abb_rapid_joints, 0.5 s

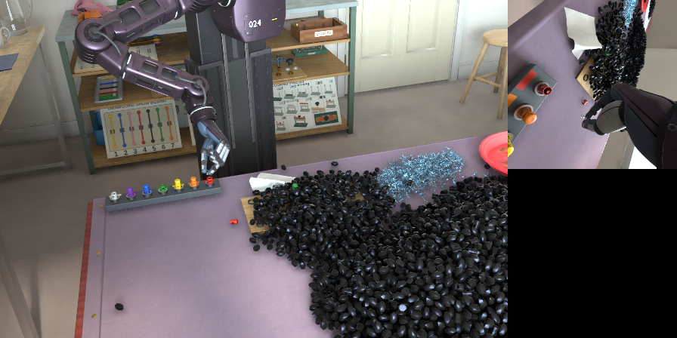R joints 25 82 -75 134 -6 -58 24, 350 -320 96, 34 -64 -69, 70 67 -27, 0, tips 13 31 105, 14 45 106, 5 37 60, -8 33 53, -18 33 48. Torso joints 663. Base. Camera 1402 -781 733, -76 42 -49, 52 85 -7
MoveAbsJ [25.4,81.8,-75.5,133.9,-5.5,-58.1,24.3], vmax, fine, tool0;
g_MoveTo 0.0;
Set_thumb [12.9,30.7,104.9];
Set_index [13.8,45.5,105.7];
Set_middle [5.0,36.9,59.6];
Set_ring [-8.2,33.3,53.1];
Set_little [-17.7,32.8,47.8];
Set_torso [662.7];
Set_base [0.0,0.0,0.0];

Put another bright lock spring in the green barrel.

MoveAbsJ [14.6,78.2,-73.9,135.3,-20.2,-80.5,39.5], vmax, fine, tool0;
Set_thumb [13.5,34.9,103.8];
Set_index [14.5,41.0,104.2];
Set_middle [5.0,36.9,59.5];
Set_ring [-8.3,33.4,53.7];
Set_little [-17.5,32.8,47.7];
Set_base [0.2,0.0,0.0];
